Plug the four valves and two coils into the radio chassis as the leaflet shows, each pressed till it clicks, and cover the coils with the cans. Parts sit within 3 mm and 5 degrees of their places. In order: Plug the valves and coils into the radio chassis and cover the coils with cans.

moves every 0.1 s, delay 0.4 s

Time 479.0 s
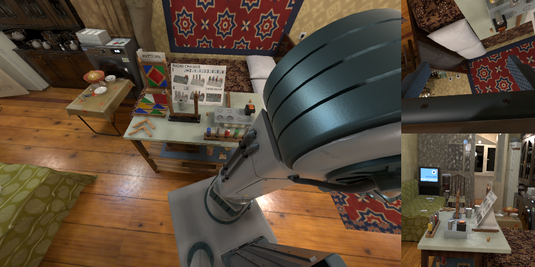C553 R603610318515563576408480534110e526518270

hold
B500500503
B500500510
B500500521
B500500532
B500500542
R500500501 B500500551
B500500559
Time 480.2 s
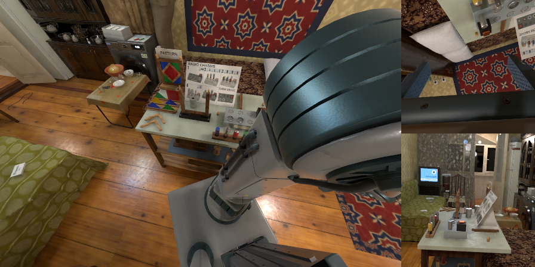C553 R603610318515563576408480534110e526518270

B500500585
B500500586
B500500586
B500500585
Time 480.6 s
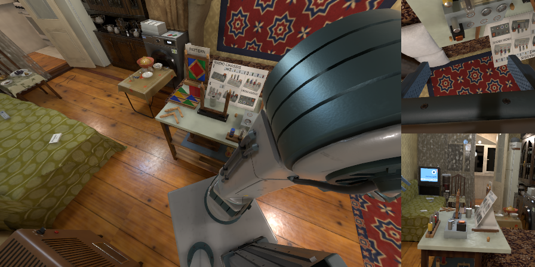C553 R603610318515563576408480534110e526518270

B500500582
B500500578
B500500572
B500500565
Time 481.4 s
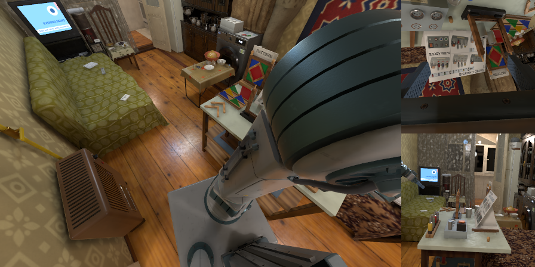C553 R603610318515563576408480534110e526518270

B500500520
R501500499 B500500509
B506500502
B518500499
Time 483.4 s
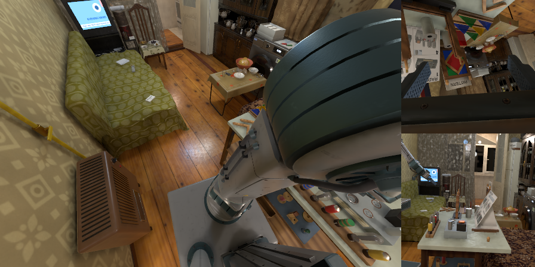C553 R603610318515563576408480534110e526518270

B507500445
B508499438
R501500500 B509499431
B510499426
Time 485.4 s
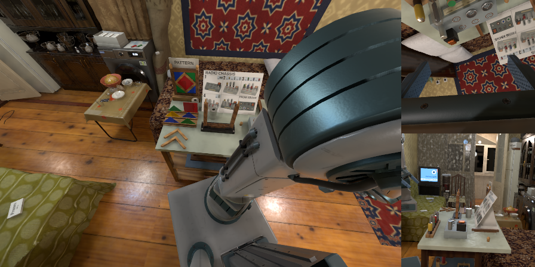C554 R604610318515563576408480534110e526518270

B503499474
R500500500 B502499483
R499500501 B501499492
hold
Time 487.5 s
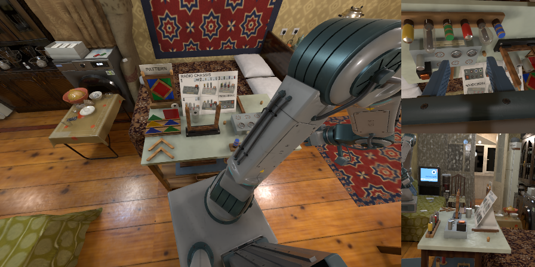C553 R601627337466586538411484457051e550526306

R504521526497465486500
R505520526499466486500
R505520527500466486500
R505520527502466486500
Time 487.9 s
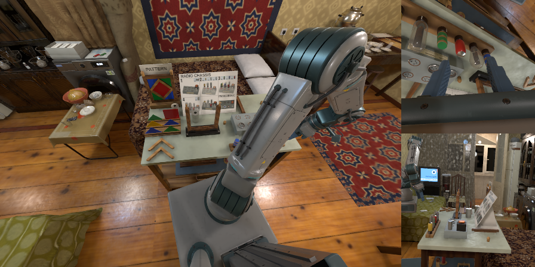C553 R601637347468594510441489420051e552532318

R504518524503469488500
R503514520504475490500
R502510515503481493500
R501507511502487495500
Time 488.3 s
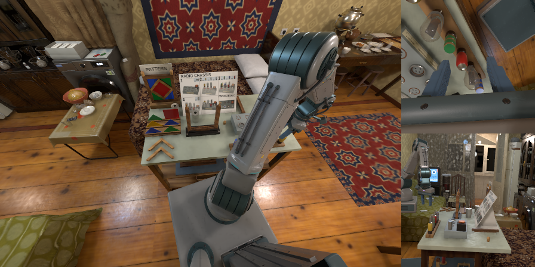C553 R603644357483598498480494402051e550535324

R501504506
R501501502501498499500
hold
hold
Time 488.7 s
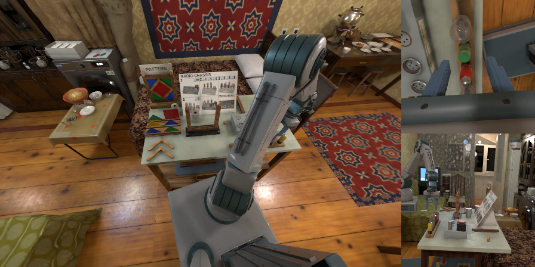C553 R605651366498600499519499402051e549537328

R504507499
R509515499
R511524499
R511530501
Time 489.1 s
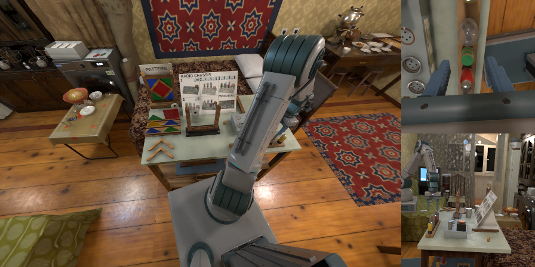C553 R605651367500600500523500403051e549537328

R511534502
R511534503
R509529502
R506521501
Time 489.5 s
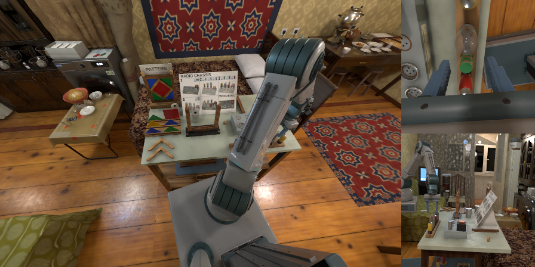C553 R608658367500600500523500403051e554542332

R503511501
R501504500
hold
hold
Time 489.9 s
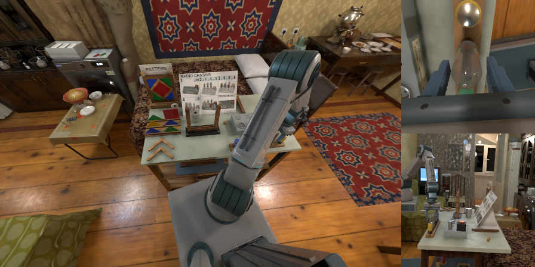C554 R612670367500600500523500403051e559548336

R500500500500501500460
R500500500500501500460
R500500500500500500460
R500500500500500500490
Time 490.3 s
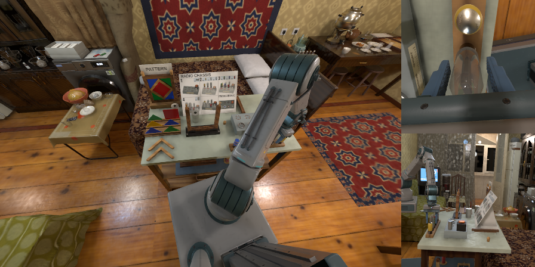C553 R613673368500600500523500403051e561550338

R500500500500500500490
R500500500500500500490
hold
hold
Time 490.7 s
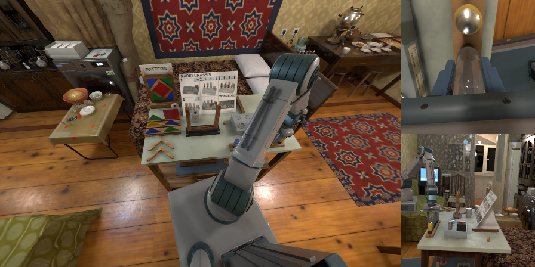C553 R613673368500600500522500403035e561550338

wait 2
R500490500
R499480501500499500500
R499467503500495500500
R498463507500489500500
R497471514500478500500
R495485521500468500500
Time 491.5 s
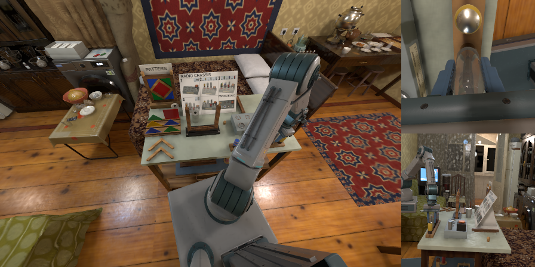C554 R613671368500600500522500403035e560549337

R494494526500463500500
R494496526500461500500
R494496525500461500500
R494496525500461500500
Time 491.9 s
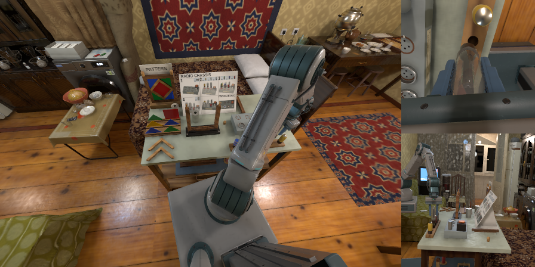C553 R612659372500600500544500410035e557543333

R494497525500462499500
R494496525501462499500
R494496526501462500500
R494496526500461500500
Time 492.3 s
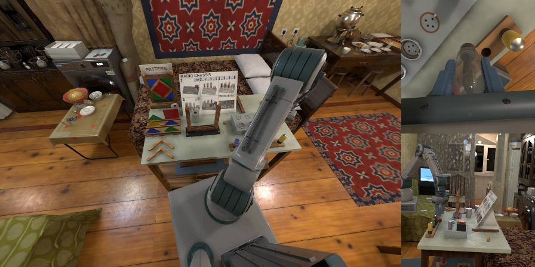C553 R609657383499600500585500447035e559545333

R494497525500461500500
R494496525500461500500
R494496525500462500500
R495496526500462499500
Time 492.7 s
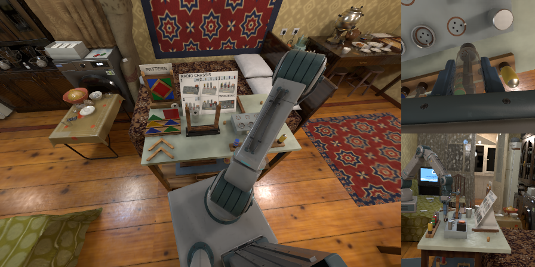C553 R607655394500600500600500506035e562549335

R494496526501462499500
R494496525501461500500
R494496525500461500500
R495497525500462500500
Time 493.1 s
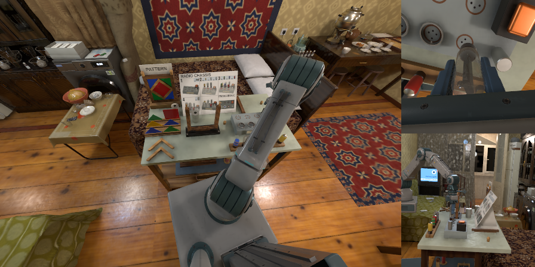C553 R605654404500600500586501552035e564552337

R494500522500466500500
R496504518500472500500
R497511512501482500500
R499516506501492500500
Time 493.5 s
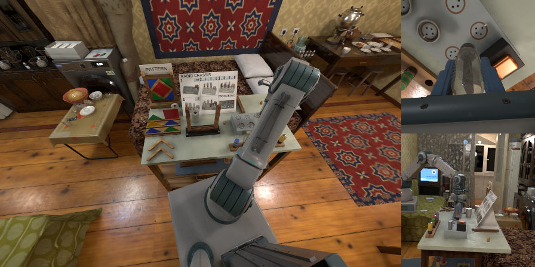C554 R602652415500600500539500592035e568559342

R499513501500498500500
hold
hold
hold
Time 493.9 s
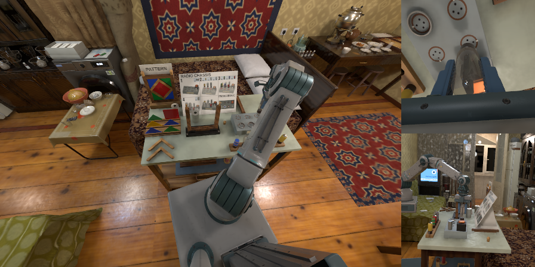C554 R601655421499600500512500599035e569564344

R501503500
R502507500
R502509500
R501508500
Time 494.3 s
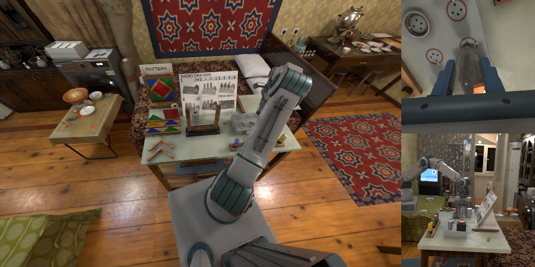C553 R601657421500600500511500599035e570566346

R500507500
R500507500
R500506500
R500505500500500499500
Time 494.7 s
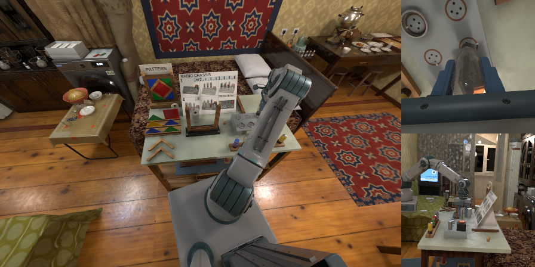C553 R601661421499600500511500599035e570567346

hold
hold
hold
R501506500
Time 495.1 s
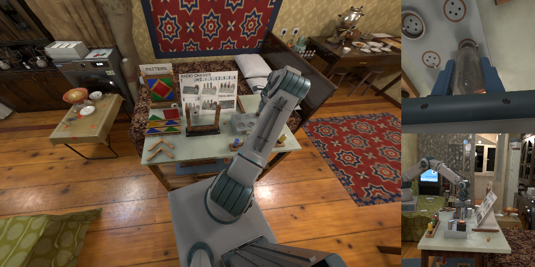C553 R601662421499600500512500599035e571568347

R501510500
R501513500
R501513500
R501515500
R501516500
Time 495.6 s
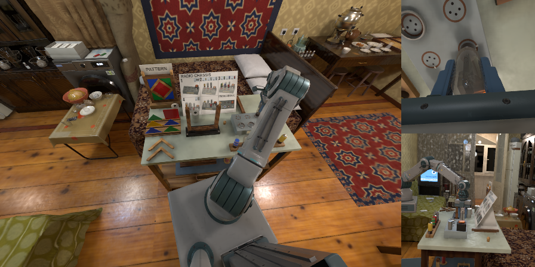C553 R601663421500600500511500599035e571568347

R501513500
R501512500
R501509500
R501505500
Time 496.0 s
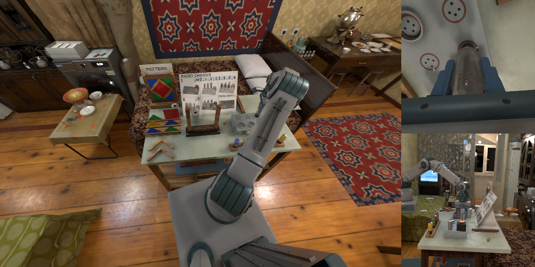C553 R601665422500600500511500599035e571570348

R501502500
R500499500
hold
hold
R501499500500500500510
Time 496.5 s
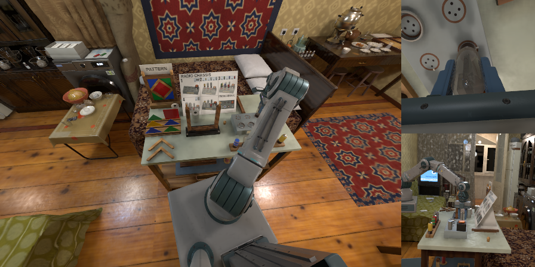C553 R601665421500600500511500599035e571569348

hold
hold
hold
R499499500
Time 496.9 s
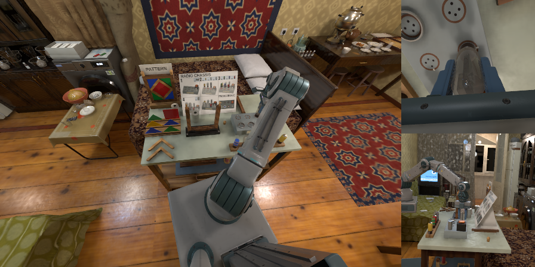C553 R601665421500600500511500599035e571569347

R500491499
R500480499
R500465500
R500455499500501500500
R501455495500508501500
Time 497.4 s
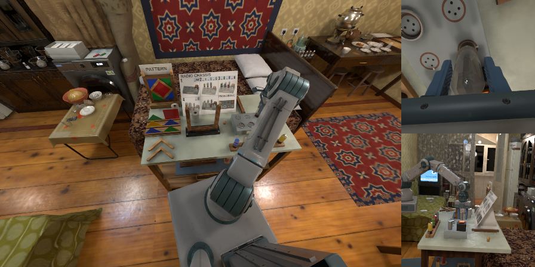C553 R601665421500600500511500599045e571569347

R502463489501517503500
R504481482501527504500
R505497478502534505500
R505506476503537506500
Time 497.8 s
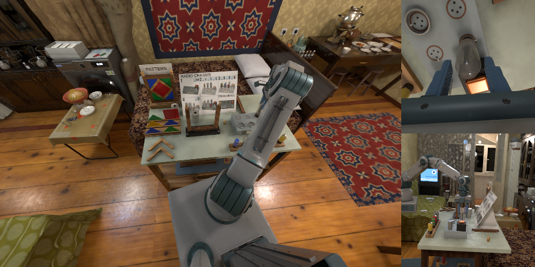C554 R601652421500600500512500599045e569563344

R507507476503538506500
R507507476504538505500
R507507477504538504500
R507506477505538503500
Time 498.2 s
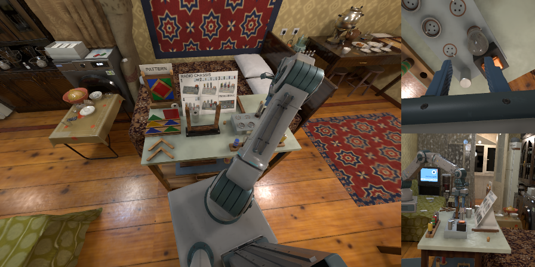C554 R603643413495600504551499586045e568554336

R508506477505538502500
R509506476506538501500
R509506476506538501500
R509506476506538500500
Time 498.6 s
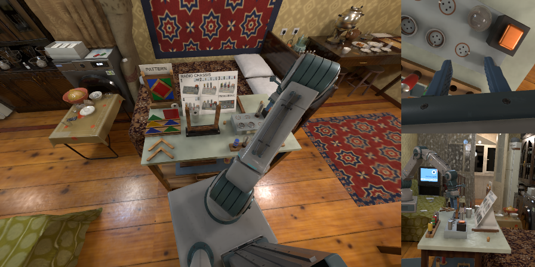C553 R606646403493599513588500547045e567546329

R509506476506538499500
R509506476506538498500
R510506475505538498500
R511506475505538497500
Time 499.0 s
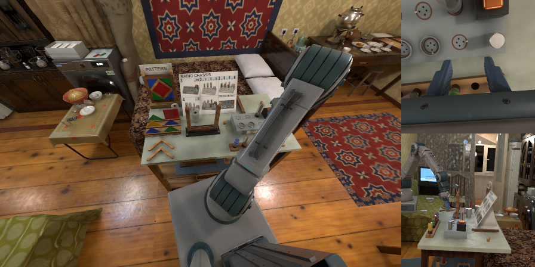C553 R609649394502597523600500493045e562540324

R511507474504538496500
R510506473503538496500
R509507474503537496500
R510509477502533495500
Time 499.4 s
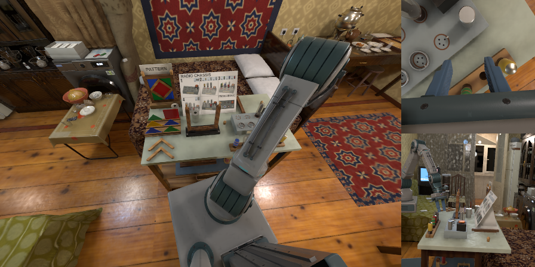C553 R613651385516595526586500448045e557537323

R510512480501528496500
R510515488500518497500
R509517495500508498500
R506512499
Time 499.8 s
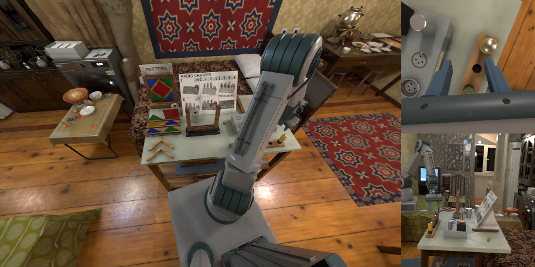C553 R618654373535592516541501409045e543538332

R502505500500500500500
hold
hold
R503506501
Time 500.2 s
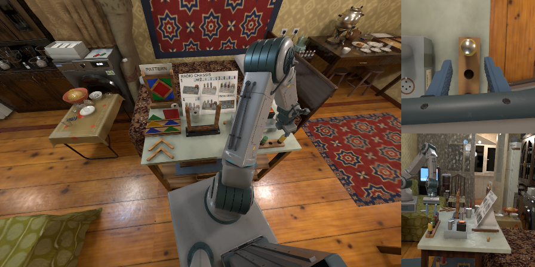C554 R621659368541591509520500402045e541542338

R506514501
R511523502
R513528502
R514530502
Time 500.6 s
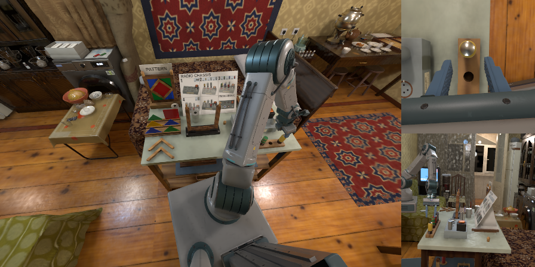C553 R622661368541591508520500402045e542543339

R514530503
R511525503
R508518502
R504509501
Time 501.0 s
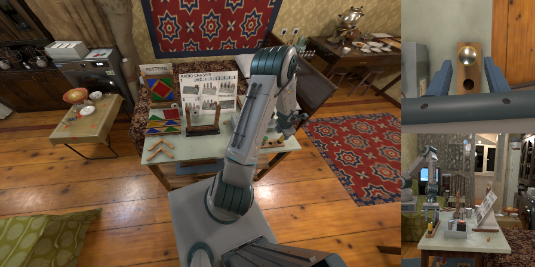C553 R626669369541591508520500402045e549548342

hold
hold
R500499499
R501500499500500500460
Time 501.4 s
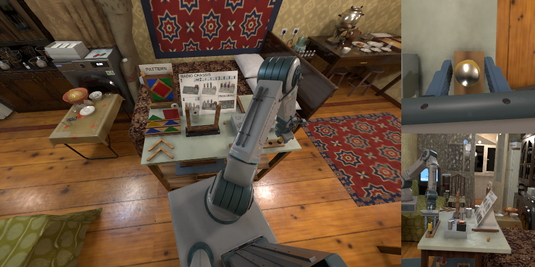C553 R631680370541591508520500402045e557556346

R500500500500500500460
R500500500500500500460
R500500500500500500490
R500500500500500500490
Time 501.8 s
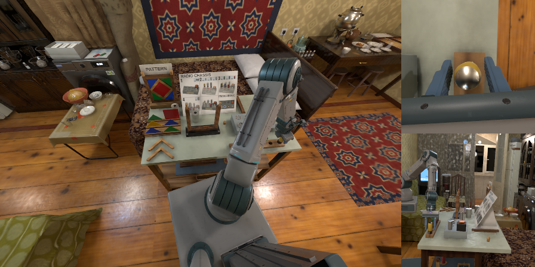C553 R631680370541591509520500402045e557556346

R500500500500500500490
hold
hold
hold
hold
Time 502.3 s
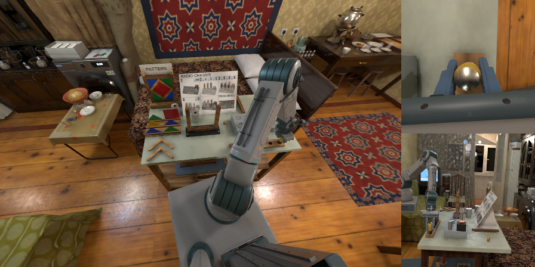C553 R631680370541591509520500402029e557556346

R500490500
R499479500
R496465503500498500500
R491458507500493500500
R480464517500483500500
R468477526500472499500
R459489534500465499500
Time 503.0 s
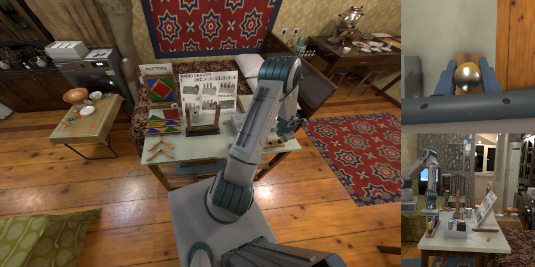C554 R631676370541591509520500402029e555554344

R455494538500461500500
R453497539500460501500
R452498538500460501500
R451498538500460500500
